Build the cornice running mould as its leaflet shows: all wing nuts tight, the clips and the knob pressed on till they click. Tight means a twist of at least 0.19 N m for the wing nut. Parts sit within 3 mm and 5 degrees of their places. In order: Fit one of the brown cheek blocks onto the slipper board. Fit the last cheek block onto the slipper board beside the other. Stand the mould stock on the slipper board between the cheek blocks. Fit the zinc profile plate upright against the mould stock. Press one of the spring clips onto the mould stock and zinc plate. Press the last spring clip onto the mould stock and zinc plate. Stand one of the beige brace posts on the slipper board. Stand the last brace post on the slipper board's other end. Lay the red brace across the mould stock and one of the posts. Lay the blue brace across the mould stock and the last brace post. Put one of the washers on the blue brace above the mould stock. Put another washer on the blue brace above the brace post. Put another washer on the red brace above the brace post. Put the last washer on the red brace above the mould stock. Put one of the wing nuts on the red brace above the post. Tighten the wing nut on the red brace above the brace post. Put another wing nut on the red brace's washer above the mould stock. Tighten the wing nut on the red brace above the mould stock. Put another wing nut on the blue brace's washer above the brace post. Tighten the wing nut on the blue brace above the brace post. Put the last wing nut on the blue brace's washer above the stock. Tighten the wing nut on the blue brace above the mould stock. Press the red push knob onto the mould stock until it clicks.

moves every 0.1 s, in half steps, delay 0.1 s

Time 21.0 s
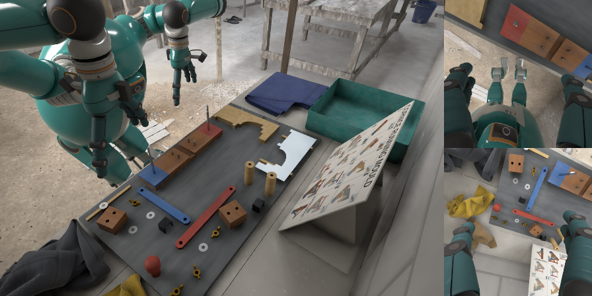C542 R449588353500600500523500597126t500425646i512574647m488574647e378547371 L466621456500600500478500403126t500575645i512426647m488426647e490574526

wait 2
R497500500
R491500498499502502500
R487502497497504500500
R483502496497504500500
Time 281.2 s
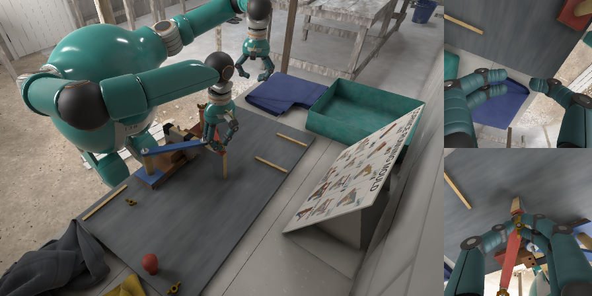C542 R495634403500600500406500465005t500487645i512510646m488508646e433574363 L526622475500600500404500526028t500524629i512478631m488478631e514577547

R500504500500600500500e498482506
R500504500500600500500
R500504500500600500500
R500504500500600500500
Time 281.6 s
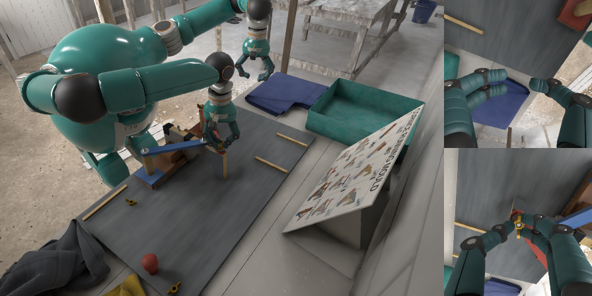C542 R496634403500600500408500538005t500487645i512510646m488508646e432570364 L526622475500600500404500526028t500524629i512478631m488478631e514577547

R500504500500600500500
R500504500500600500500
R500504500500602500500e497476510
R500504500500594500500t500511496i500492497m500493498
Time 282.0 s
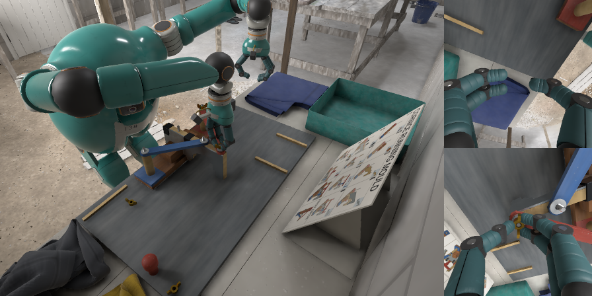C542 R496634403500600500459500591005t500487645i512510646m488508646e432566365 L526622475500600500404500526028t500524629i512478631m488478631e514577547

R500504500500558500500t500504499i500497499m500498499
Rt500499500i500501500m500501500
R500504500500504500500t500498500i500502500m500502500
Rt500497499i500504500m500503500
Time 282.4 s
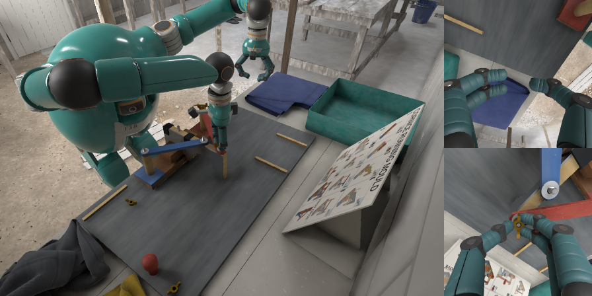C542 R496634403501600500483500599008t500485645i512511646m488509646e432565366 L526622475500600500404500526028t500524629i512478631m488478631e514577547

Rt500496499i500505500m500505500
Rt500488500i500514500m500517500
Rt500491501i500512501
Ri500509501m500511501
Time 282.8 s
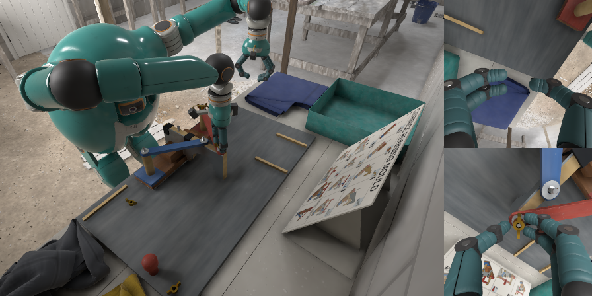C542 R496634403500600500483500599029t500476645i512522646m488521646e432565366 L526622475500600500404500526028t500524629i512478631m488478631e514577547

Rt500498500
hold
hold
R482492506
R466486516
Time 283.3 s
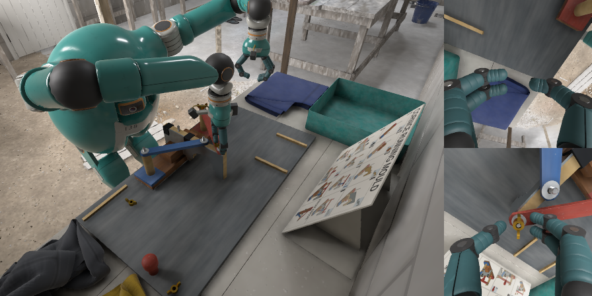C542 R494634403500600500483500599034t500474645i512525647m488526647e431564365 L526622475500600500404500526028t500524629i512478631m488478631e514577547

R468488525
R480496530
R494500535
R504500535
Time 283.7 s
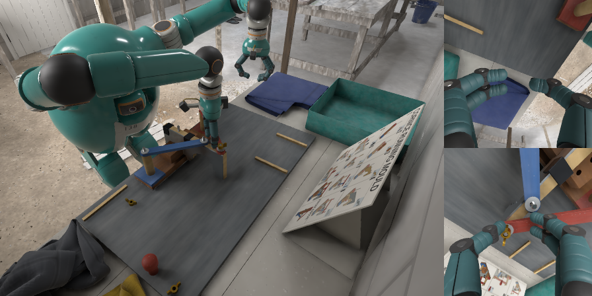C542 R489632409501600500483500599036t500473645i512525647m488526647e430562366 L526622475500600500404500526028t500524629i512478631m488478631e514577547

R517500530
R526500522
R532502509
R534502497t500501500
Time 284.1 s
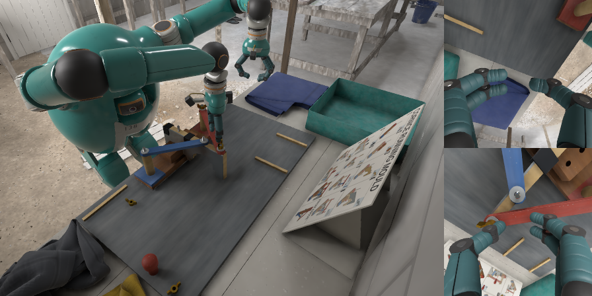C542 R494632414500600500483500599035t500474645i512525647m488526647e435563371 L526622475500600500404500526028t500524629i512478631m488478631e514577547

R530502483
R523500472500500500500
R510500467
R497502466t500498501
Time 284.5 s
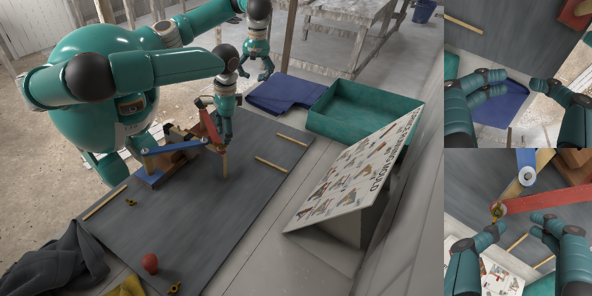C542 R499632409500600500483500599033t500475645i512525647m488526647e436565371 L526622475500600500404500526028t500524629i512478631m488478631e514577547

R483502470
R474502478
R468500489t500498500
R467500501
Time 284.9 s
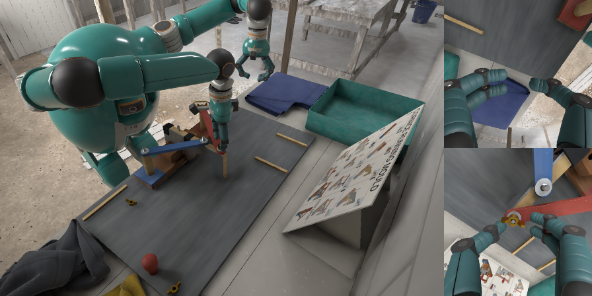C542 R494632404500600500483500599035t500473646i512525647m488526647e431564366 L526622475500600500404500526028t500524629i512478631m488478631e514577547

R471500515
R477500525
R489498532t500501500
R502498535t500502500
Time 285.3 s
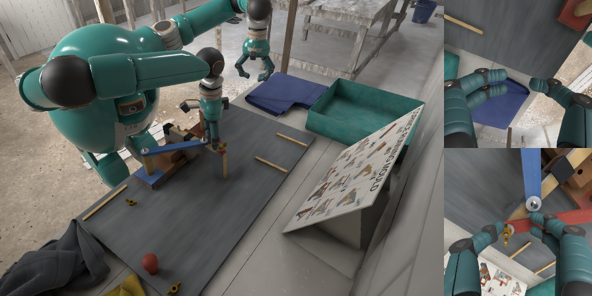C542 R489632409500600500483500599037t500471646i512525647m488526647e430563366 L526622475500600500404500526028t500524629i512478631m488478631e514577547

R515500531
R525500523t500503499
R531500513t500503499
R534502500
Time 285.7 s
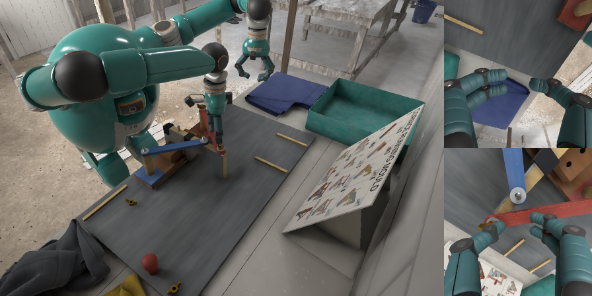C542 R495632414500600500483500599034t500474645i512525647m488526647e435563370 L526622475500600500404500526028t500524629i512478631m488478631e514577547

R531502485
R525502474
R511502468
R500502466
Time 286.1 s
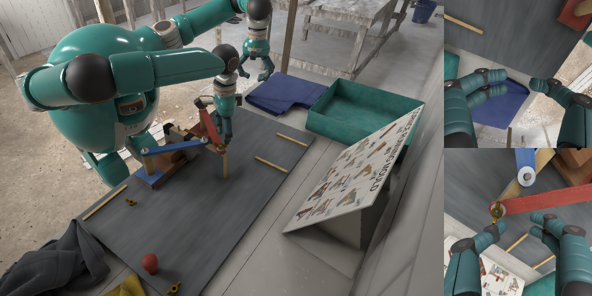C542 R499633410500600500483500599032t500476645i512525647m488526647e436565371 L526622475500600500404500526028t500524629i512478631m488478631e514577547

R486500470t500498501
R478500476
R483500486t500497501
hold
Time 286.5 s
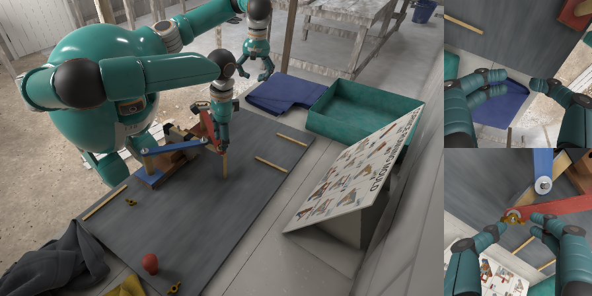C542 R496633404500600500483500599034t500474646i512525647m488526647e432565366 L526622475500600500404500526028t500524629i512478631m488478631e514577547

hold
hold
hold
R486500501
R471500504t500501500e484486491
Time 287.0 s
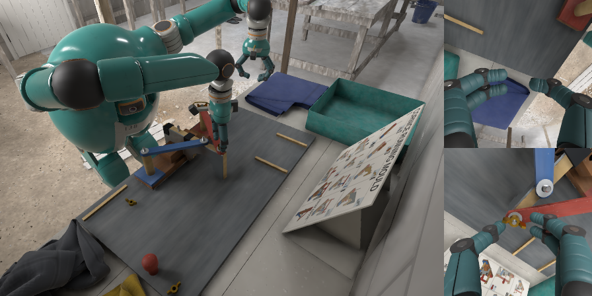C542 R495633404500600500483500599036t500473646i512525647m488526647e432565366 L526622475500600500404500526028t500524629i512478631m488478631e514577547

R468500513
R475500523
R487498531t500501499
R500500534t500502499
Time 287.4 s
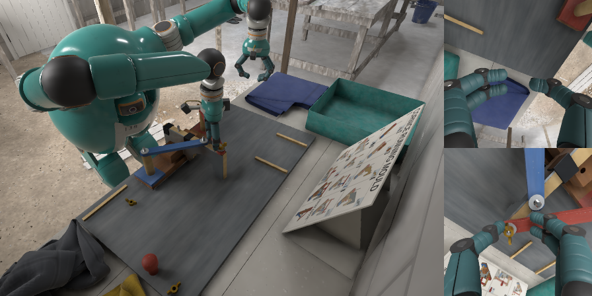C542 R490633408500600500483500599036t500472646i512525647m488526647e430562366 L526622475500600500404500526028t500524629i512478631m488478631e514577547

R513502532
R522500526
R530500514
R533500501t500502500
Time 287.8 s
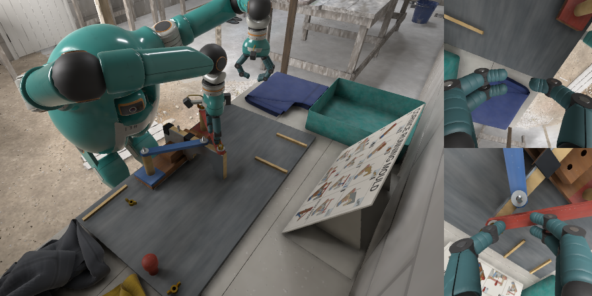C542 R493633414500600500483500599035t500473645i512525647m488526647e434563370 L526622475500600500404500526028t500524629i512478631m488478631e514577547

R532502487
R525502477
R516502469t500499500
R503500466t500498501
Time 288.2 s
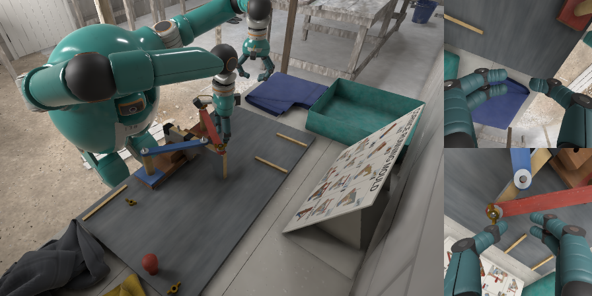C542 R499633411500600500483500599032t500476645i512525647m488526647e436565371 L526622475500600500404500526028t500524629i512478631m488478631e514577547

R489500467t500497501
R478502474t500496501
R470502486
R466500497
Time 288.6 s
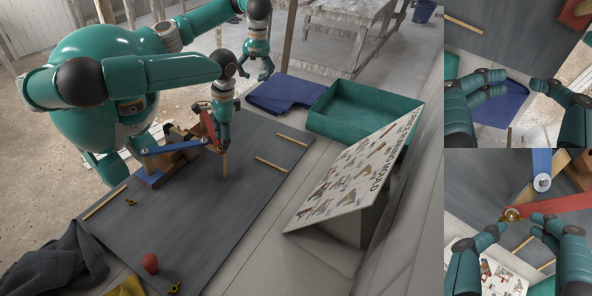C542 R496633405500600500483500599034t500474646i512525647m488526647e432565366 L526622475500600500404500526028t500524629i512478631m488478631e514577547

R468498510
R475500521
R486500530
R496500536t500501499
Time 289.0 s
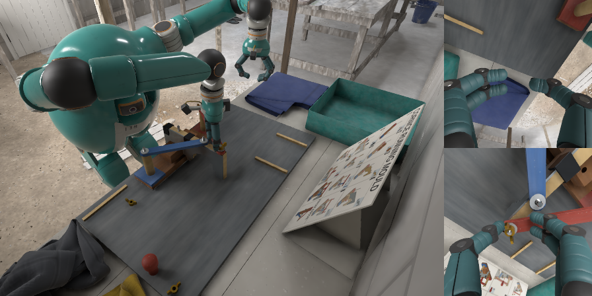C542 R490633407500600500483500599037t500471646i512525647m488526647e430563365 L526622475500600500404500526028t500524629i512478631m488478631e514577547

R510500535
R521500528t500502499
R528500516t500503500
R533500504t500503500
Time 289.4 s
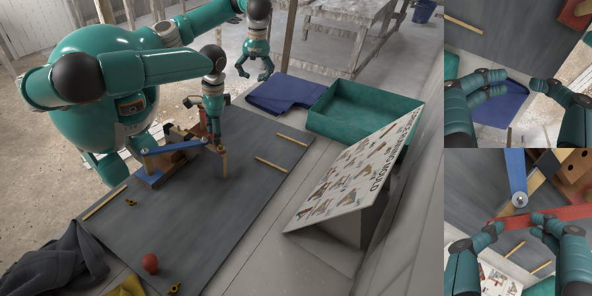C542 R492633414500600500483500599036t500472645i512525647m488526647e434564370 L526622475500600500404500526028t500524629i512478631m488478631e514577547

R530500489
R521500481t500497500i500504500m500503500
R504500498t500495500
R492500519t500494500i500503500m500503500
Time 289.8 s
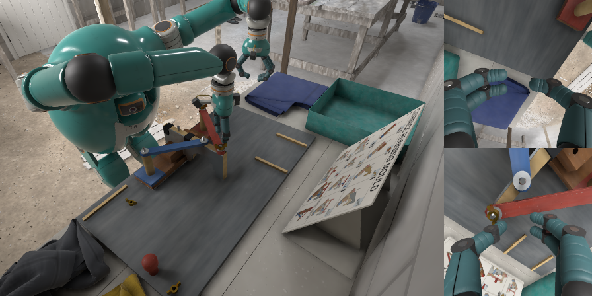C542 R498633412500600500483500599035t500475645i512527647m488527647e436565371 L526622475500600500404500526028t500524629i512478631m488478631e514577547

R490500521
hold
hold
hold
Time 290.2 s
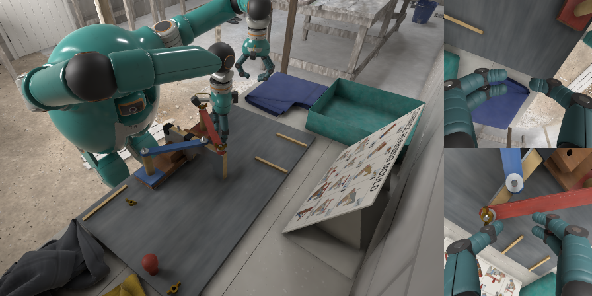C542 R496633415500600500483500599042t500469645i512529647m488529647e436564372 L526622475500600500404500526028t500524629i512478631m488478631e514577547

R497504451e482498477
R494506411500494500500
R494506430499460502500
R497510463499424502500t500488504
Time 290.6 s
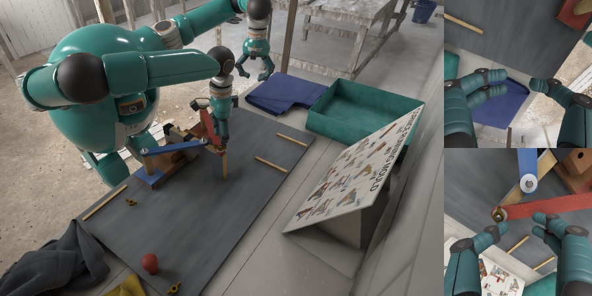C542 R496633406501600501477500597030t500481642i512529647m488529647e432565366 L526622476500600500404500526028t500524629i512478631m488478631e514577548

R500508484499408502500t500484505
R503508487499404502500t500480506
R508508491500402500500t500477506
R509508492500402500500t500474506
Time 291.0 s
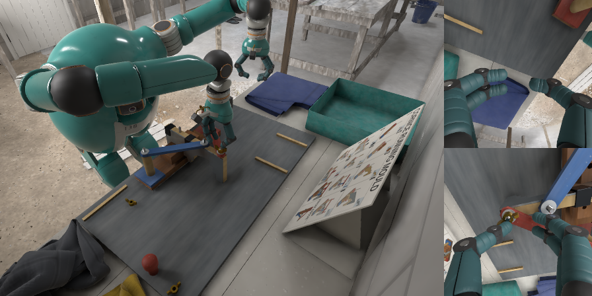C542 R494633403500600500415500553028t500483642i512529647m488529647e432569364 L525622475500600500404500526028t500524629i512478631m488478631e514577547

R511510496502400501500t500471505
R513510500502400501500t500469505e506514500
R512510505502400501500t500470503
R503502503500402500500t500503499
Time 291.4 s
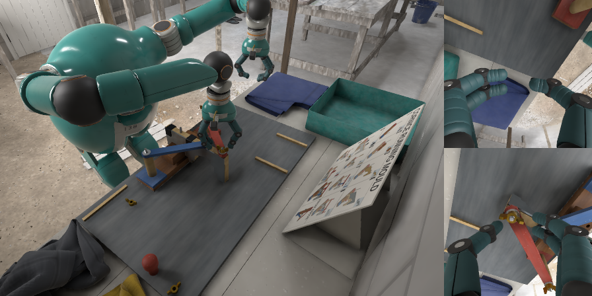C542 R496634403500600500400500491054t500457647i512529647m488529647e433572363 L526622475500600500404500526028t500524629i512478631m488478631e514577547

R497500500501404498500t500514499
R497500500502404501500t500516499
R500500500502402501500t500509499
R499502502500402500500t500504499
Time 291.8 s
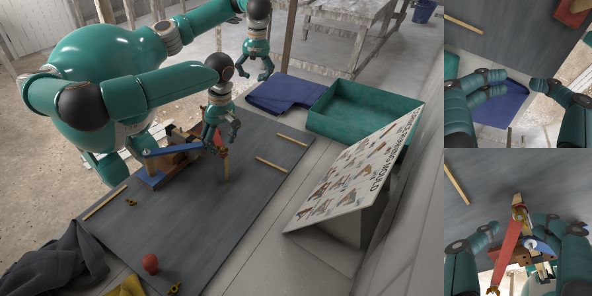C542 R495634403500600500432500427044t500467646i512529647m488529647e433576362 L526622475500600500404500526028t500524629i512478631m488478631e514577547

R499502502500402500500
R499506502500410500500t500505500i500495500m500495500
R500506503500444500500t500505500m500494500e501504498
Rt500505500i500495500
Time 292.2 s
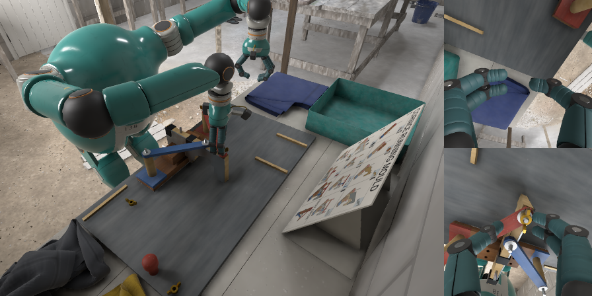C542 R495635403500600500493500400039t500471646i512527647m488527647e434579362 L526622475500600500404500526028t500524629i512478631m488478631e514577547

Rt500506500i500500499m500494500
Rt500505500m500494500
Rt500505500m500494500
R500500500t500505500m500494500
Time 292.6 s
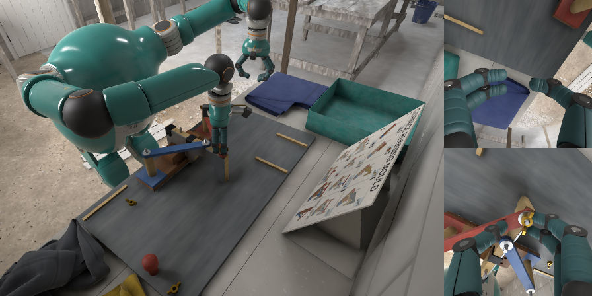C542 R495635403500600500496500400029t500478646i512528646m488520647e434578362 L526622475500600500404500526028t500524629i512478631m488478631e514577547

Rt500505500i500500501m500494500
Rt500505500i500500501m500494500
Rt500505500i500500501m500499499
Rt500505500i500500499m500500499
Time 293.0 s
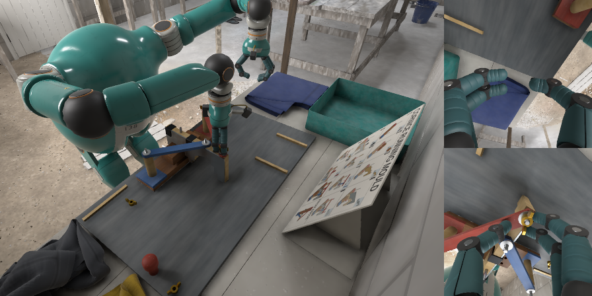C542 R495635403500600500496500400022t500483646i512529647m488516648e434578362 L526622475500600500404500526028t500524629i512478631m488478631e514577547

Rt500505500i500500499
Rt500507497i500492498m500491497
Rt500516492i500484496m500482494
Rt500524485i500476492m500475489
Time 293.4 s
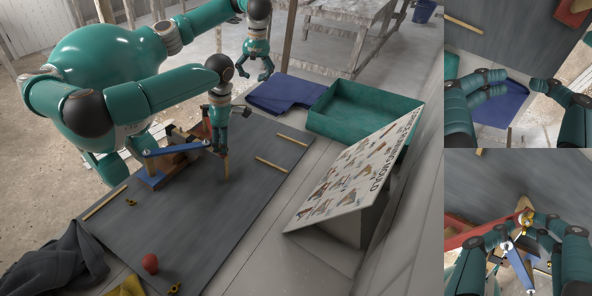C542 R495635403500600500496500400013t500490644i512527646m488515647e434579362 L526622475500600500404500526028t500524629i512478631m488478631e514577547

Rt500522485i500476491m500475488
Rt500519488i500476491m500477489
hold
R499498504503506500500
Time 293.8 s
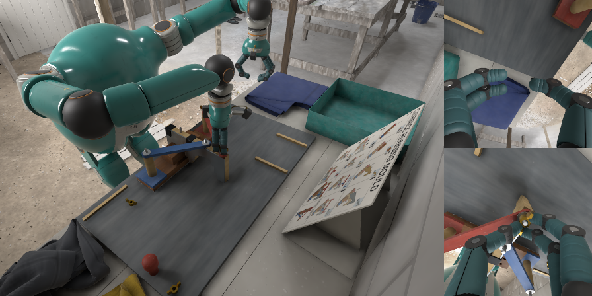C542 R495635403500600499496499400001t500497640i512523645m488508645e434579362 L526622475500600500404500526028t500524629i512478631m488478631e514577547

R500498506501546498500m500479489
R502498504500588500500
R500498503500606500500
R499498504500604500500e498480506
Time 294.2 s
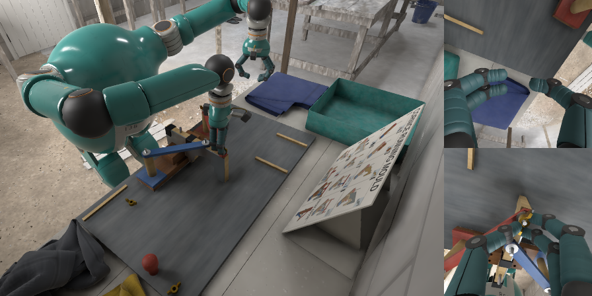C542 R496635403500600500454500411001t500497641i512522645m488508646e434577362 L526622475500600500404500526028t500524629i512478631m488478631e514577547

R497498503500566500500
R496498502502526501500i500479492
hold
Rt500520487i500482493m500478488
